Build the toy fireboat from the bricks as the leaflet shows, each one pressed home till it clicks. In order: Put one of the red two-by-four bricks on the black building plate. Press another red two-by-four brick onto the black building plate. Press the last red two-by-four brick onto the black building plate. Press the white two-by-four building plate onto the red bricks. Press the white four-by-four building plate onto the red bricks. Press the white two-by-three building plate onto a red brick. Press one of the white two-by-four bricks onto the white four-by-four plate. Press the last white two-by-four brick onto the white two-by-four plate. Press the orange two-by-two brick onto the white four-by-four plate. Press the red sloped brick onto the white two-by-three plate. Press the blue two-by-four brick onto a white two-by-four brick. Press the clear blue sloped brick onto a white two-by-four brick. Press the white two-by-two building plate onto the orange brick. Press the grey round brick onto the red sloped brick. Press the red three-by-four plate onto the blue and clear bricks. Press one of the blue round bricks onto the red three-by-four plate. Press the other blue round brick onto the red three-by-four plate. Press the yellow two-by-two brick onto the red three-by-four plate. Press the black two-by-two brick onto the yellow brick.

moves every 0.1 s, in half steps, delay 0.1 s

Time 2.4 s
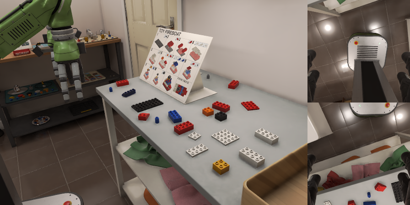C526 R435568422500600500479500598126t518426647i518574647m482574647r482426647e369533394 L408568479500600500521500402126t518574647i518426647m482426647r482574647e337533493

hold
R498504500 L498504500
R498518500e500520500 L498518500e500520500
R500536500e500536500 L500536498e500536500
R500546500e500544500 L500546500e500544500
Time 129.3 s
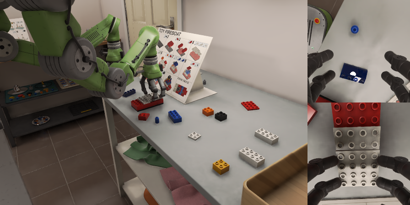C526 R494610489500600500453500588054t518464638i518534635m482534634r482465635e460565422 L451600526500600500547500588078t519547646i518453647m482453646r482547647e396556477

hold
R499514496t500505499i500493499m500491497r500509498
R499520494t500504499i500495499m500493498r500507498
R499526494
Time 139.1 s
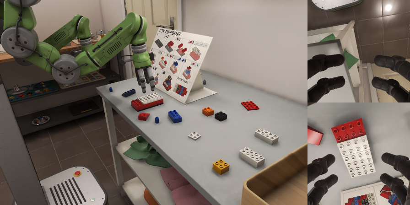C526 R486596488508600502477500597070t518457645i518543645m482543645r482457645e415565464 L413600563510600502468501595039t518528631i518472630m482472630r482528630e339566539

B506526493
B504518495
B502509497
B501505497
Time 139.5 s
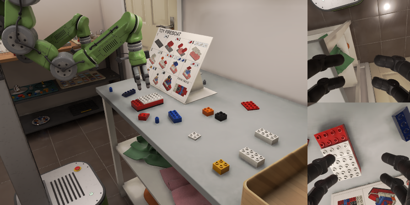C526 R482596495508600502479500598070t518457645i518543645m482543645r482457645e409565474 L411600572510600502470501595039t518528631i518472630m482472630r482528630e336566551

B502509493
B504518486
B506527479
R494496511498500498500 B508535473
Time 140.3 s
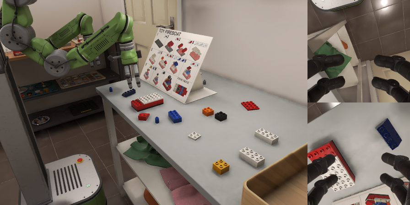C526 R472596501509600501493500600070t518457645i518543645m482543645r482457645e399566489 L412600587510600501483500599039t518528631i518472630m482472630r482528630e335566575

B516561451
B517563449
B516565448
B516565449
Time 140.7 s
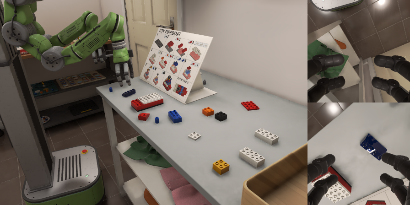C526 R463596509509600500508500600070t518457645i518543645m482543645r482457645e388566508 L417599603510600500498500600039t518528631i518472630m482472630r482528630e338566602

B516563450
B515560452
B514557455
B513552459
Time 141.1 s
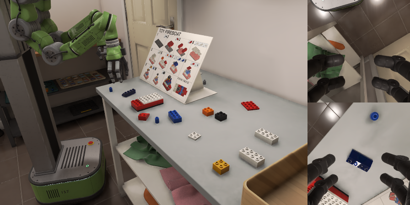C526 R454596519509600498523500597070t518457645i518543645m482543645r482457645e381566530 L423600619510600498513501599039t518528631i518472630m482472630r482528630e346566630

B511547463
B509540468
B508533473
B506525480
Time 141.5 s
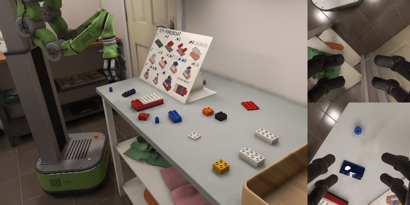C526 R449596527508600497534500594070t518457645i518543645m482543645r482457645e377566546 L429600630509600497524501597039t518528631i518472630m482472630r482528630e354566650

B503516487
B501508494
B503504495
B510508488
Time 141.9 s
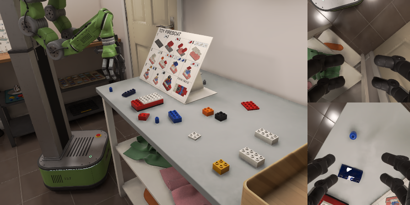C526 R448596530508600497537500593070t518457645i518543645m482543645r482457645e376566553 L431600633509600497527501596039t518528631i518472630m482472630r482528630e358566658

B518516477
B526523467
B534529458
B541535450
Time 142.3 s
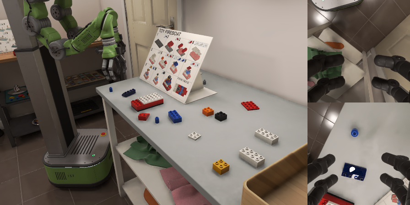C526 R450596528508600496544499590070t518457645i518543645m482543645r482457645e380566556 L441599632510599496535500594039t518528631i518472630m482472630r482528630e368566662

B545538444
B549540440
B550541439
B550541438
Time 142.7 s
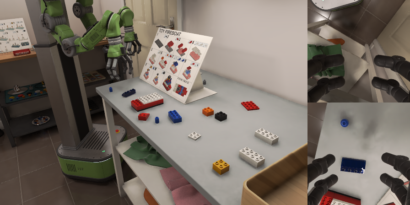C526 R456596527507600495559500581070t518457645i518543645m482543645r482457645e391566566 L466600631508599495551500586039t518528631i518472630m482472630r482528630e397566673

B548539440
B544536445
B540533451
B533528459
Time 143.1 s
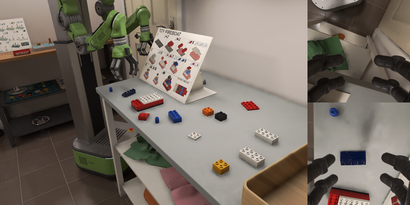C526 R462596523506600494573500569070t518457645i518543645m482543645r482457645e405566574 L490600624507600493565501576039t518528631i518472630m482472630r482528630e430566677

B525522468
B517515478
B509508488
hold
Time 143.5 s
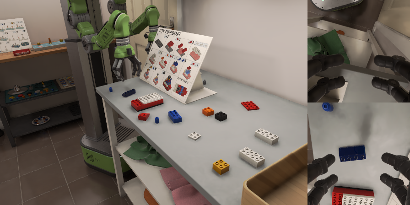C526 R464596521505600493578500562070t518457645i518543645m482543645r482457645e413566577 L501600619506600493572501570039t518528631i518472630m482472630r482528630e449566678

hold
hold
hold
hold
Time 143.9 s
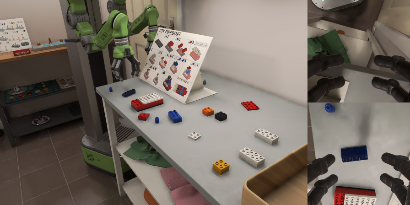C526 R463596521506600493578500562070t518457645i518543645m482543645r482457645e413566577 L500599619507600493572500570039t518528631i518472630m482472630r482528630e450566678

hold
hold
hold
L500498502
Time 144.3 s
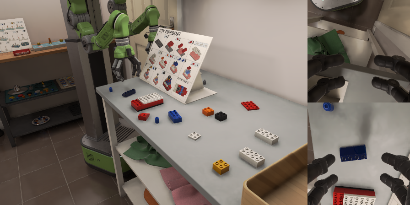C526 R464596521505600493578500562070t518457645i518543645m482543645r482457645e413566577 L501600619506600493572500570039t518528631i518472630m482472630r482528630e450566677

L523500502t500501499i500499500m500499500r500501500
L549504502502500502500
L569506491502498502500t500501500
L583506477502498502500
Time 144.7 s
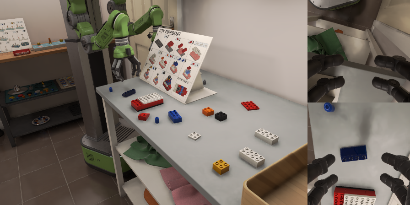C526 R464596521506600493578500562070t518457645i518543645m482543645r482457645e413566577 L508600619506600494572500570040t518529630i518472630m482472630r482528630e453566674

L583504462502498502500
L575504450502498502500
L569504438
L564504433502500500500
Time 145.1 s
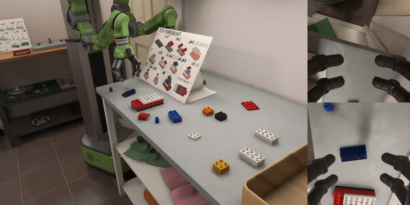C526 R464596521505600493578500562070t518457645i518543645m482543645r482457645e413566577 L526602609503600496571501571041t518529631i518472630m482471630r482529630e467564662

L559504428502498500500
L555504424502498500500
L554504422500498500500
L553504423500498500500
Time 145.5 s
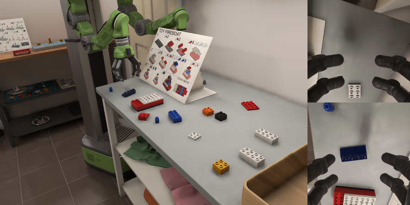C526 R464596521505600493578500562070t518457645i518543645m482543645r482457645e413566577 L539603593501600499570500572041t518529631i518472630m482471630r482529630e482559647

L549504427500500500500
L544504434500500500500
L533502450
L521500464
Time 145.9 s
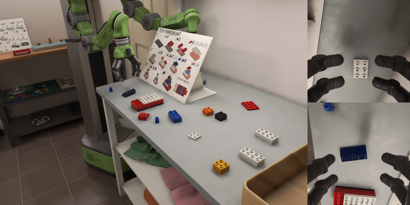C526 R464596521505600493578500562070t518457645i518543645m482543645r482457645e413566577 L550605577499600501569500572041t518529631i518472630m482471630r482529630e495549633

L507500483498500498500
hold
hold
hold
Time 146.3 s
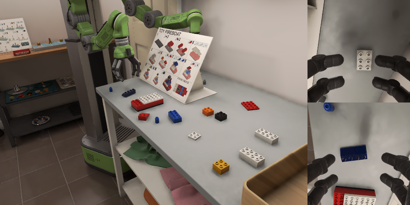C526 R464596521506600493578500562070t518457645i518543645m482543645r482457645e413566577 L552605574500600500569500572041t518529631i518472630m482471630r482529630e498545629

L514510502
L524524500500498500500
L518536501
L505544503
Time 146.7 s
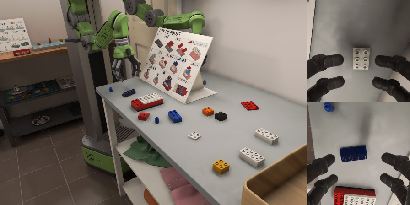C526 R464596521506600493578500562070t518457645i518543645m482543645r482457645e413566577 L555609574500600500569500573041t518529631i518472630m482471630r482529630e500544628

L498542502
L498532502
L498520502
L498510502t500496500i500502500m500503500r500497500
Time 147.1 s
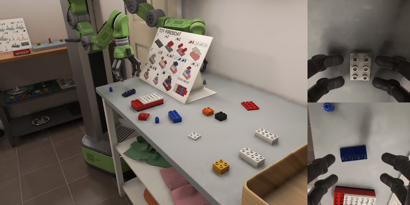C526 R464596521506600493578500562070t518457645i518543645m482543645r482457645e413566577 L556618574500600500569500573041t518529631i518472630m482471630r482529630e501544627

L498504502t500494500i500505500m500505500r500495500
L498504502
L498502502t500497500i500505500m500505500r500495500
L498500502i500505500m500505500r500495500
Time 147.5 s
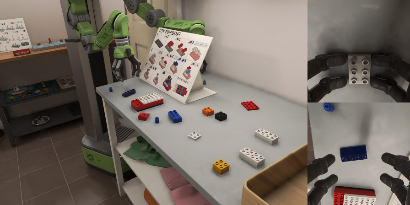C526 R464596521505600493578500562070t518457645i518543645m482543645r482457645e413566577 L556619574500600500569500573031t518524631i518476630m482476630r482524630e501544627

Lt500498500i500505500m500505500r500495500
Lt500498500i500500501m500499500r500501500
Lt500501499i500502499m500502499r500497499
Lt500499498i500505497m500506497r500494497
L498500502t500497498i500509496m500509496r500490496
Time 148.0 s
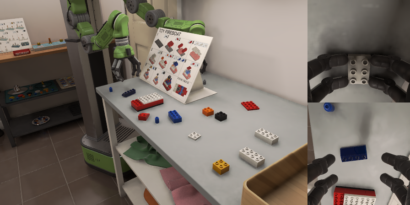C526 R464596521506600493578500562070t518457645i518543645m482543645r482457645e413566577 L556619574500600500569500573028t518523631i518478631m482478631r482523631e501544627

hold
Lt500498499i500504499m500505498r500494498
Lt500499500i500502500m500504500r500495499
Lm500504499
hold
Lr500495498
Li500503499
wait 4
L498494502
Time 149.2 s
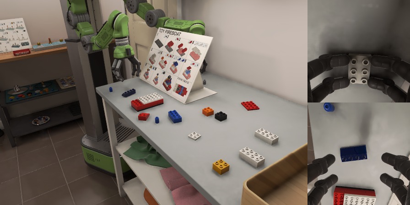C526 R464596521506600493578500562070t518457645i518543645m482543645r482457645e413566577 L556619574500600500569500573026t518523630i518480630m482479630r482521630e501544627

L498486502
L498478502
L498474502t500498499m500505498r500494497
L498466502i500504498r500493497
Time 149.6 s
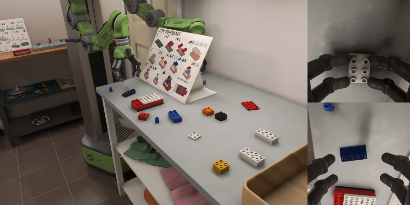C526 R464596521505600493578500562070t518457645i518543645m482543645r482457645e413566577 L556616574500600500569500573026t518522630i518480630m482480630r482521630e501544628

L497458505t500497499i500505498m500506498r500492497
L498458502i500506498m500507497
L498466502
L498480502
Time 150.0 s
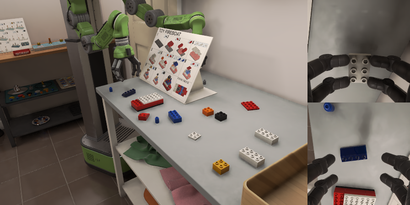C526 R464596521506600493578500562070t518457645i518543645m482543645r482457645e413566577 L556608574500600500569500573025t518522630i518480630m482480630r482521630e500544628

Lr500492496
L500498502
hold
hold
